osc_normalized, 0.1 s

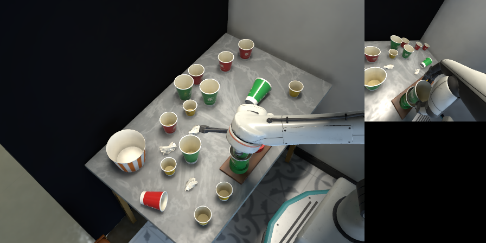R 476 114 193, 0 -1 -100, 43 -90 1, 66, tips 22 22 176, 33 109 177, 9 110 178, -14 58 89, -30 56 81. Base. Camera 178 628 1152, 42 -38 -82, -74 -67 -7

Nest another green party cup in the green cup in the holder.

[0.002, 0.000, -0.089, -0.023, 0.003, 0.004, -0.01, 0.000, -0.007, 0.000, 0.000, 0.006, 0.000, 0.000, 0.007, 0.001, 0.000, 0.000, 0.000, 0.000, 0.000, 0.000, 0.000, 0.000, 0.000]
